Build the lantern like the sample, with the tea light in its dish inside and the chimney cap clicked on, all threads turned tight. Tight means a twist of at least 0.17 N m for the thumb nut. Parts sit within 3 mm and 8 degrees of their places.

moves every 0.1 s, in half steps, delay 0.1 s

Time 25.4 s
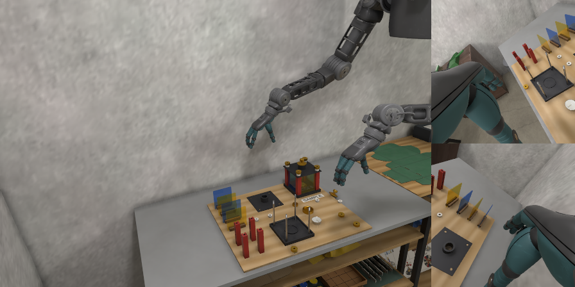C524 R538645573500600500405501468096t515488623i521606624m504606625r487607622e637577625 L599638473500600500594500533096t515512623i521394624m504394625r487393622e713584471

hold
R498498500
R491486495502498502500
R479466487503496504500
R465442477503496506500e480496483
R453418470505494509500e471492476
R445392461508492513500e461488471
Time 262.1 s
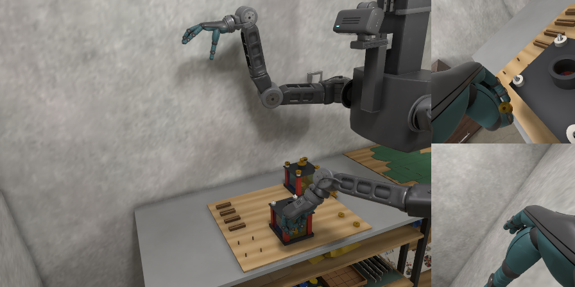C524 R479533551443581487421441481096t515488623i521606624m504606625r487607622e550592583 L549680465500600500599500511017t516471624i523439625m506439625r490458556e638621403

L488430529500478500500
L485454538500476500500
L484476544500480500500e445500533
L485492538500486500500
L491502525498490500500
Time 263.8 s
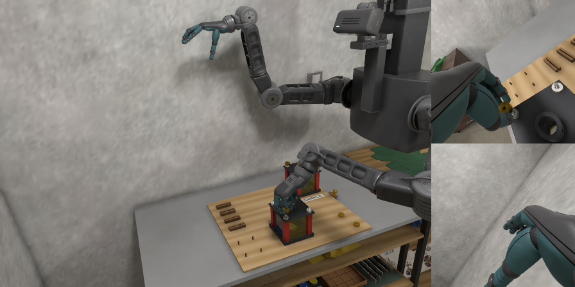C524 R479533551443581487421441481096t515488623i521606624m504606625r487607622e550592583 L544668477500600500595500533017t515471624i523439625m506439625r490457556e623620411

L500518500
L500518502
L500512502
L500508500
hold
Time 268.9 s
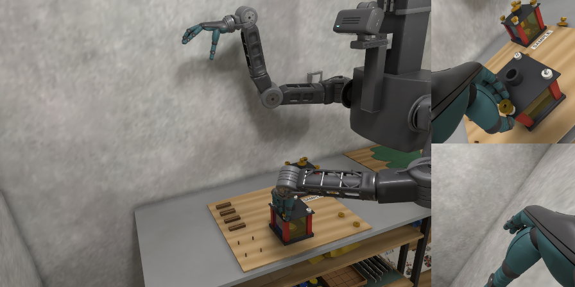C524 R479533551443581487421441481096t515488623i521606624m504606625r487607622e550592583 L544673476500600499519499402032t515477624i524429625m507430625r490460566e621609410

L502498500502428500500e516424482
L502500500500438500500
L502500500500440500500
L502500502500440500500
L502500502502440500500
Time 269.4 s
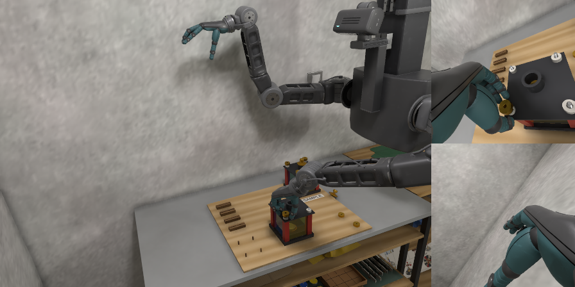C524 R479533551443581487421441481096t515488623i521606624m504606625r487607622e550592583 L544673476500600499575499434032t515477624i524429625m507430625r490460566e626594406

L500500502500440500500
L500500500500430500500
L498498502500418500500
L498498502500406502500e462520527
L498498502500398502500
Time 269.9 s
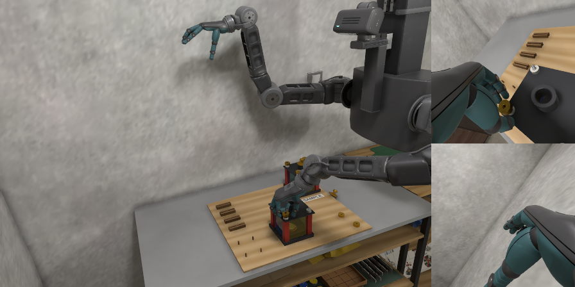C524 R479533551443581487421441481096t515488623i521606624m504606625r487607622e550592583 L545673476501600500599499489032t515477624i524429625m507430625r490460566e624597407

L498498502500394502500e437518554
L500500502500394500500
L500500502500394500500e436528570
L500502502500392498500
L500500502498416498500e456524561
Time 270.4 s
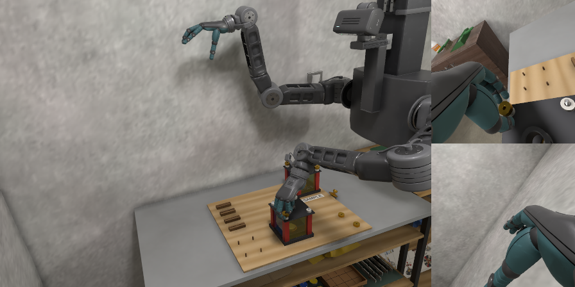C524 R479532551443581487421441481096t515488623i521606624m504606625r487607622e550592583 L544672477499600501568500574032t515477624i524429625m507430625r490460566e609603420

L502502502498458498500
hold
hold
L500500500500500500500
hold
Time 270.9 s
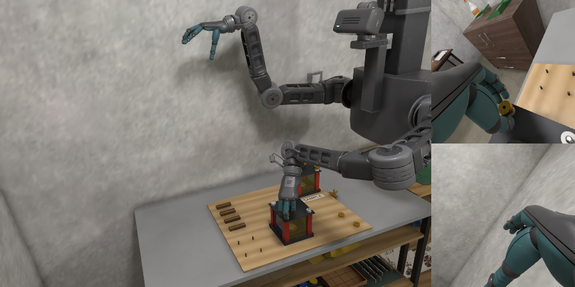C524 R479533551443581487421441481096t515488623i521606624m504606625r487607622e550592583 L544673477500600500535500594032t515477624i524429625m507430625r490460566e604606428

hold
L500500500
L498500502t500495500i500505500m500505500
hold
Li500505500m500506500
Lt500496500i500505500m500506500
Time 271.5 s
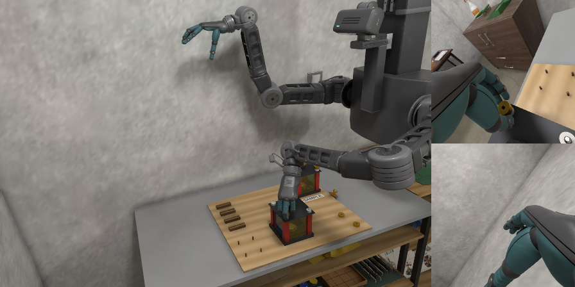C524 R479533551443581487421441481096t515488623i521606624m504606625r487607622e550592583 L544672477500600500535500594026t515474624i524433625m507433626r490460566e604606428

Lt500496500i500505500m500501500
Lt500496500i500505500
Lt501500500i500501500m499502499
Lt501494499i499503499m499507498r500500499
Lt501489497i499506498m499509497r500500497
Lt501488497
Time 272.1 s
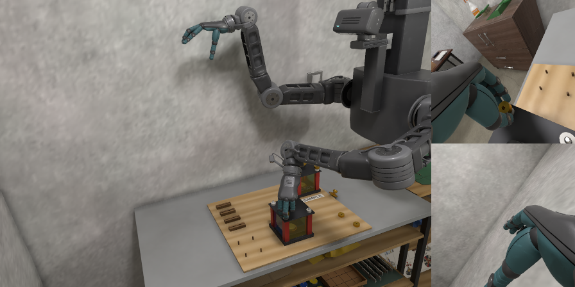C524 R479533551443581487421441481096t515488623i521606624m504606625r487607622e550592583 L544672477500600500535500594019t515470625i524438626m506436626r490460565e604606428

L502500500500506500500t501487496i499507498m500509497r500500497
L502500500500542500500r500500497
L500500498500582498500e537470446
L502500498500602500500t500487496m500510496r500500497
L502500498500606500500t499485496i499507498r500499497
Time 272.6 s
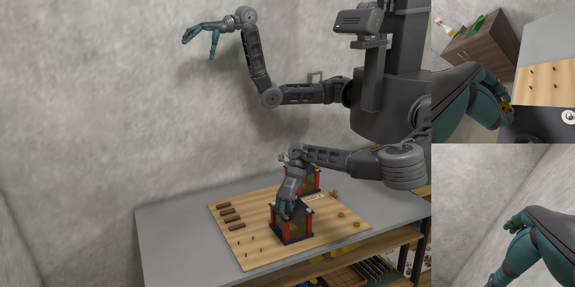C524 R479533551443581487421441481096t515488623i521606624m504606625r487607622e550592583 L544672477500600500568500573017t517470624i524439625m506437626r490460561e607603422

L502500498500608500500t499483495e567474434
L500500498500606500500i498507497m500510496r500499498
L501500496500600500500t498483494r500499498
L501500496500594500500e540466473
L499500496502582500500
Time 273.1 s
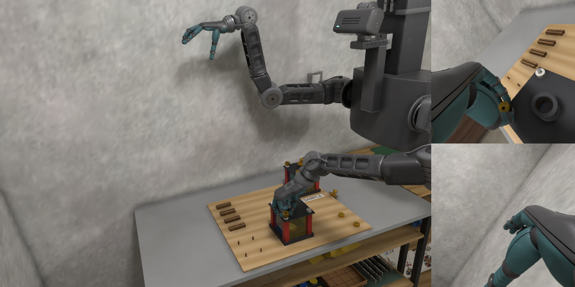C524 R479533551443581487421441481096t515488623i521606624m504606625r487607622e550592583 L544673477500600499599500488016t517469624i524439625m507437626r490458557e623597408

L499500494502566500500
L497500494500558500500
L497500496500556500500
L495500495500554500500e493494505
L495500495500554500500
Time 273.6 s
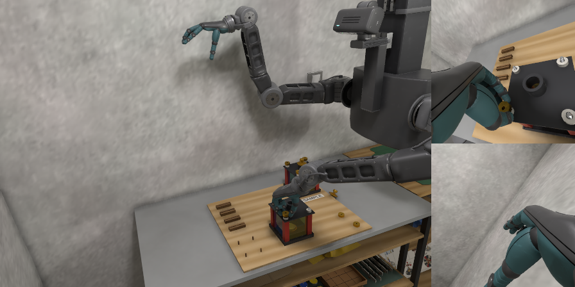C524 R479533551443581487421441481096t515488623i521606624m504606625r487607622e550592583 L545673477500600499576500435016t516469624i523439625m507437626r490458556e626591406

L495500495500556500500t497484495i499508498r500499499
L495500495500558500500e489542505
L494500497500570500500
L492500497500584500500e460540531
L492500497500596498500e448536546
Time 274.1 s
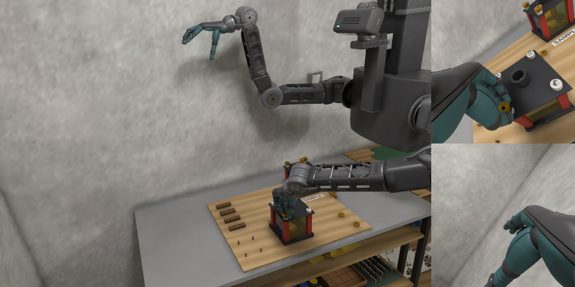C524 R479533551443581487421441481096t515488623i521606624m504606625r487607622e550592583 L545673477499600499529500404016t516470624i524439625m507437626r490457555e623598408

L492498499500602498500e433528562
L496500501500606498500e432518572
L496500501500608500500
L498498504498608500500
L498498504498608500500e440498587
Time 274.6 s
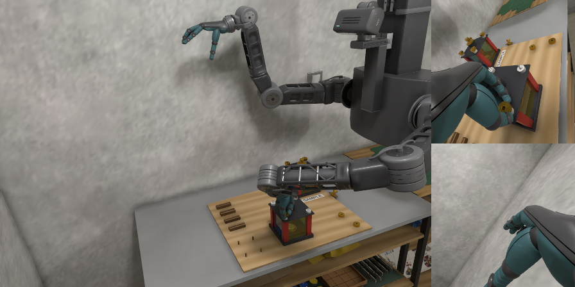C524 R479533551443581487421441481096t515488623i521606624m504606625r487607622e550592583 L544673476499600500440500420016t516470624i524440625m507437626r490457555e607605423

L498500504498608498500
L497498506498608498500t497483494i499506498e457488579
L499498506498608500500
L499498506498606500500t497485495i499505498m499509497e477476550
L501498506498576498500t499493498i499502499m500504498
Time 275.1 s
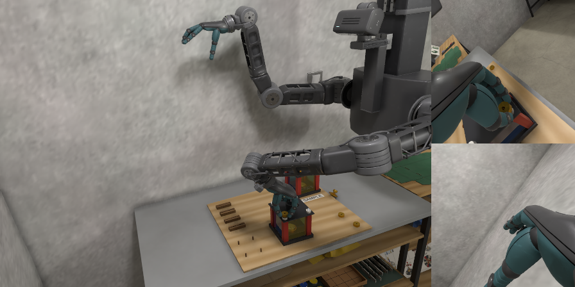C524 R479533551443581487422441481096t515488623i521606624m504606625r487607622e550592583 L544673476499600501400498503017t515470624i524440625m507437626r490457555e596603441

L501498506498534498500t501500500i500499500m500499500
Lt500502500i500497500m500497500
L501498504500496500500t500504500i500496500m500495500
L501500504500466500500t499507500i500491500m500493500r500501503
L502502500500426500500i499491500r500503506
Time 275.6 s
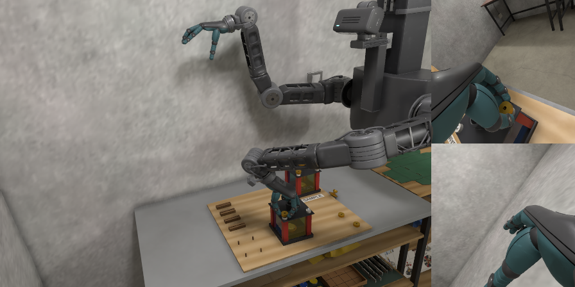C524 R479533551443581487421441481096t515488623i521606624m504606625r487607622e550592583 L544672477499600501403499524024t516474624i524436625m507433626r490457556e594601445

L501500496500400500500t499502500i499494500m500497500r500502508e518518458
L501500496500394500500i500499500r500502506
L500500498502394500500m500501499r500500504e535508430
L500500500502394500500r500500503
L500500498502394500500e555500416
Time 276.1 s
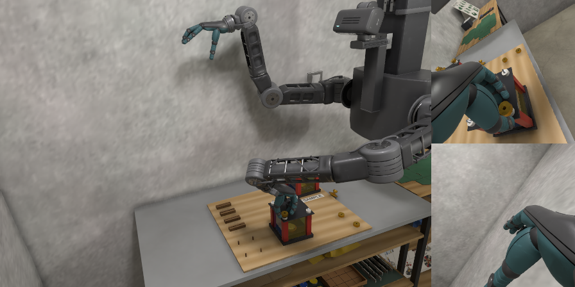C524 R479533551443581487421441481096t515488623i521606624m504606625r487607622e550592583 L544673477499600500420499440032t515477624i524430625m507430625r490460564e600605434

L502500498502394500500
L502500498502394500500e571490418
L502500500502394500500
L500500500502400500500e564472440
L502500500502406502500
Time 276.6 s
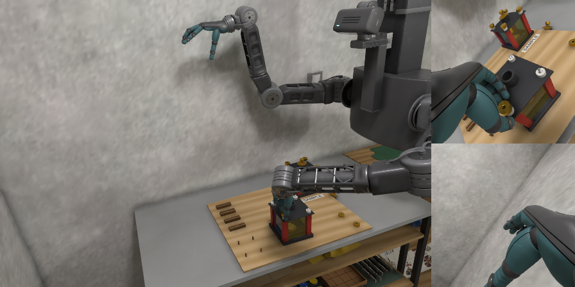C524 R479533551443581487421441481096t515488623i521606624m504606625r487607622e550592583 L544673476500600499504499400032t515477624i524430625m507430625r490460566e616603414

Re500498500 L502498500502416502500e536446470
L502500500502430500500
L500500500500442500500
L500500500500448500500
L502498502502450500500e499460506
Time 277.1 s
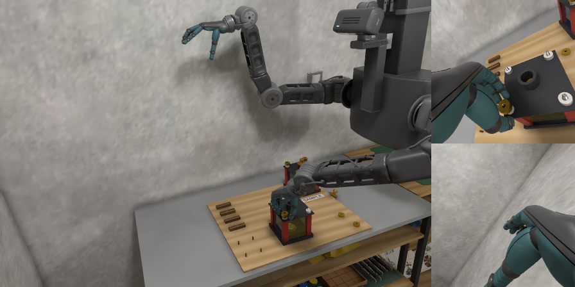C524 R479533551443581487421441481096t515488623i521606624m504606625r487607622e550592583 L544673476499600499564500424032t515477624i524430625m507430625r490460566e624591407

L502500500502448498500e502478502
L502500502500446498500
L500500502500446500500
L498500502500442502500
L498500500500428500500
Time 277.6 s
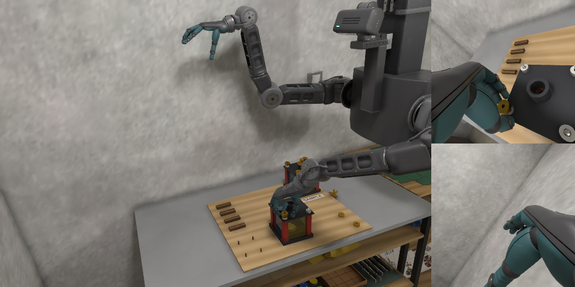C524 R479533551443581487421441481096t515488623i521606624m504606625r487607622e550592583 L544673477500600500592500461032t515477624i524430625m507430625r490460566e624586408

L498498502500414500500
L498498502500402502500e455524533
L500500502500396502500
L500500502500394500500e436516560
L500502502500394500500
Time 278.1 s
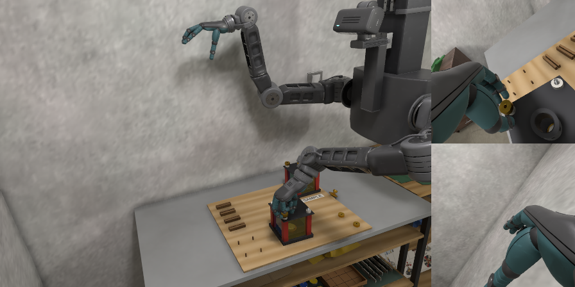C524 R479533551443581487421441481096t515488623i521606624m504606625r487607622e550592583 L544672477500600500591500542032t515477624i524430625m507430625r490460566e616593413

L498500502500392500500e438522573
L500500502500398498500
L500500502498432498500
L502502500498472498500
hold
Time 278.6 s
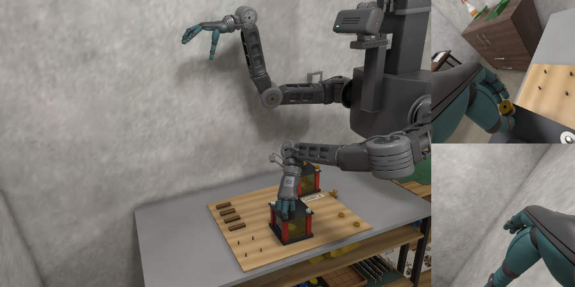C524 R479533551443581487421441481096t515488623i521606624m504606625r487607622e550592583 L544672477500600500535500594032t515477624i524430625m507430625r490460566e602599429

L502500500500500500500
hold
L500500500
hold
hold
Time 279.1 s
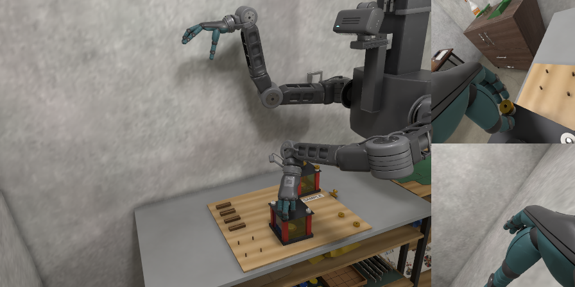C524 R479533551443581487421441481096t515488623i521606624m504606625r487607622e550592583 L544672477500600500534500594032t515477624i524430625m507430625r490460566e602599429

L498500500
hold
L496500501
L496500501t500495500i500504500m500504500
hold
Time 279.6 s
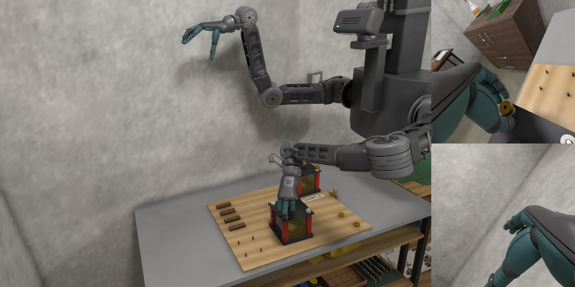C524 R479533551443581487421441481096t515488623i521606624m504606625r487607622e550592583 L544672477500600500535500594032t515477624i524430625m507430625r490460566e602599429

Lt500495500i500504500m500504500
Lt500496500i500504500m500504500
Lt500496500i500504500m500504500
Lt500501500i500504500m500504500
Lt500501500i499504500m500499500
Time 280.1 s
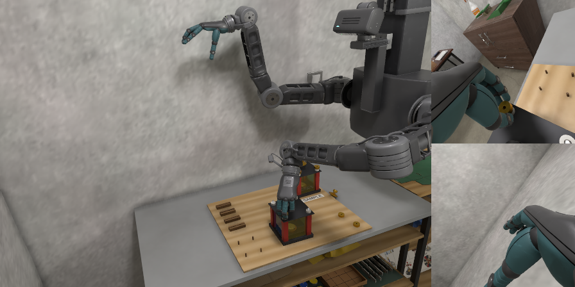C524 R479533551443581487421441481096t515488623i521606624m504606625r487607622e550592583 L543672477500600500535500594021t515472625i524437625m507436625r490460566e602600429

Lt500496499i499501500m499501500
Lt501488497i499502499m499504498r500500498
Lt501486496i499505498m499506498r500500497
L500500500500506500500t501488497i499506498m500506498
L500500498500542500500r500500497
L500500498500582500500r500500497e537472448
L501500496500604500500
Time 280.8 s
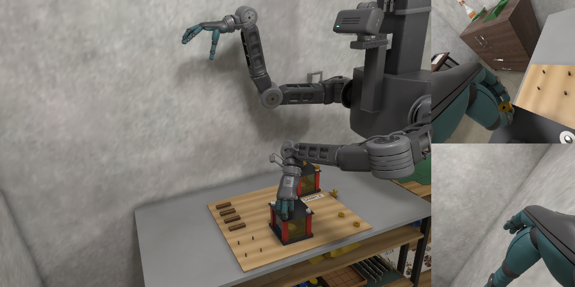C524 R479533551443581487422441481096t515488623i521606624m504606625r487607622e550592583 L543672477500600500545500589018t515469624i524437625m506436625r490460563e603599427

L500500498500608500500t500487496i499506498m500506498r500500497e561474431
L500500498500606500500t500485496i499507498
L500500498500606500500t500483495m500507497r500499497e564480442
L500500498500600500500t499483495
L500502498502594500500t499484495i499508498r500499498e535462476
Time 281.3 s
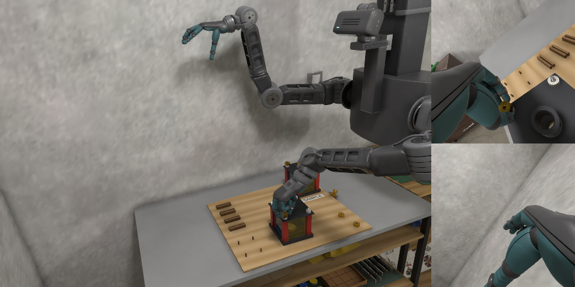C524 R479532551443581487422441481096t515488623i521606624m504606625r487607622e550592583 L544672477500600499599500515017t516469624i524438625m506437625r490459559e618592411

L499502496502580500500r500499498
L499500496502564500500
L498502498500552500500
L498502498500548500500
L496500498500550500500e501518496
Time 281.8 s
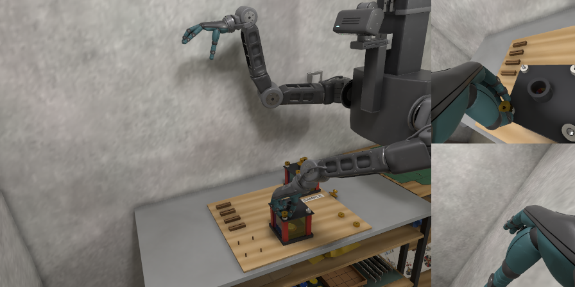C524 R479533551443581487421441481096t515488623i521606624m504606625r487607622e550592583 L544673477500600499586500450017t516469624i524438625m506437625r490458556e623584409

L496500498500552498500
L496502498500552498500
L496500498500552500500
L496500498500560500500
L496502498500574500500t497484495i498508497r500499500
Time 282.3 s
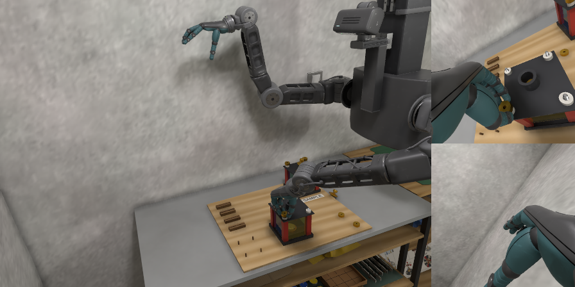C524 R479533551443581487421441481096t515488623i521606624m504606625r487607622e550592583 L544672477500600499555500416017t516469624i524437625m506437625r490458556e623593407

L496502498500588498500e457544535
L496500499500598498500
L496500499500604498500
L496500499500606500500e427516577
L496500501500608500500
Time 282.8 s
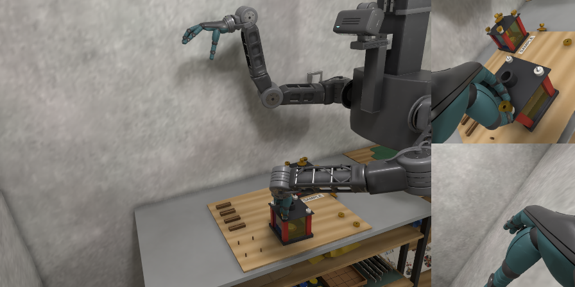C524 R479533551443581487421441481096t515488623i521606624m504606625r487607622e550592583 L543673476499600500479500402017t515468624i524437625m506437625r490457556e613604417

L496500501498608500500
L498500502498608498500e446496590
L498500502498608498500
L498500502498608500500
L500500502498608500500e474482557
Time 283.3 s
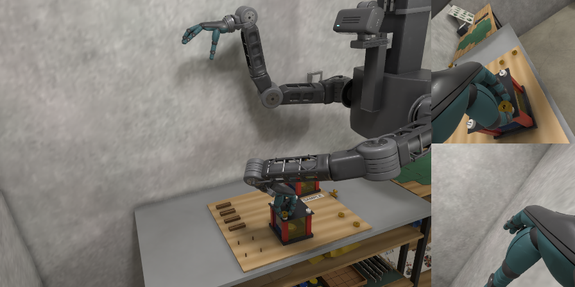C524 R479533551443581487421441481096t515488623i521606624m504606625r487607622e550592583 L543673476499600501407500462017t514468624i524437625m506436625r490457556e597604438

L500500502496600499500t500489497i499507498m500506498
L500500502496564499500t500496499i500502499m500502499
Lt500501500i500499500m500499500
L500500500500500500500t500503500i500496500m500497500
L500500500500488500500t500505500i500495500m500495500
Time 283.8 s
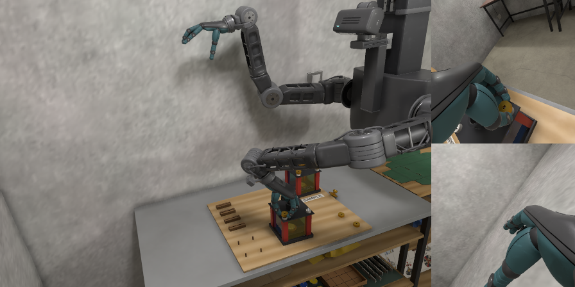C524 R479533551443581487421441481096t515488623i521606624m504606625r487607622e550592583 L543673477500600500404499528019t514469624i524436625m506435625r490457556e593601446

L500500500500454500500t500507500i500493500m500494500r500502504
L500500500500418500500t501505500i500496500m500496500r500501505e512514473
L500500498500398500500r500501505
L500500498502394500500r500501506e526512439
L500502498502394500500
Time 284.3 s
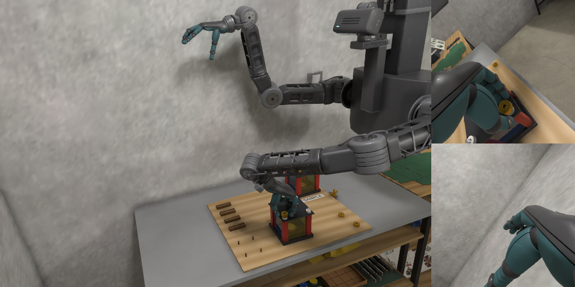C524 R479533551443581487421441481096t515488623i521606624m504606625r487607622e550592583 L543673477499600500402499478032t515476624i524429625m506429625r490458560e596603441

L500500498502394500500r500501504e549502418
L500500498502394500500
L502500498502392500500e566492414
L502500500502392500500
L502498500502394500500
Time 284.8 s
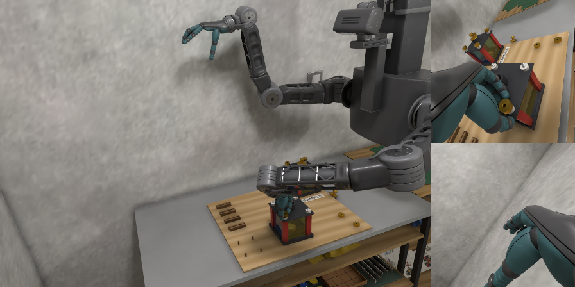C524 R479533551443581487421441481096t515488623i521606624m504606625r487607622e550592583 L543673476500600499463499407032t515476624i524429625m506429625r490460566e609604421

L502500500502398502500e564470440
Re500498500 L502500500502404502500e548446458
L502498500502420502500
L502498502502436500500e515444492
L502500502500448500500
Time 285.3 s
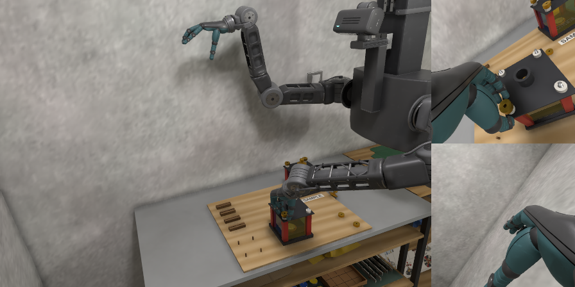C524 R479533551443581487421441481096t515488623i521606624m504606625r487607622e550592583 L543673476499600499547500412032t515476624i524429625m506429625r490460566e623594408

L500500500500450500500
L500500500500450500500e499462506
L502500502502450498500
L502500502502452498500
L500500500500452500500
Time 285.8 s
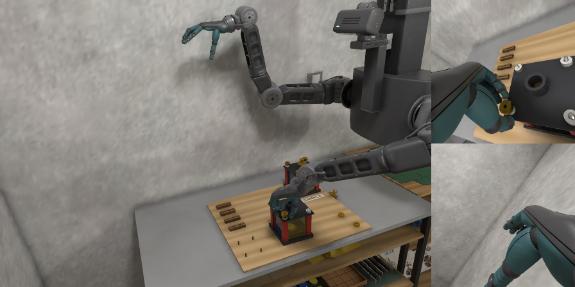C524 R479532551443581487422441481096t515488623i521606624m504606625r487607622e550592583 L544673477500600500582500442032t515476624i524429625m506429625r490460566e623583409

L500500500500444500500
L500500502500428500500
L498498502500414502500e474528517
L498498502500404502500
L498500502500396500500e443518547
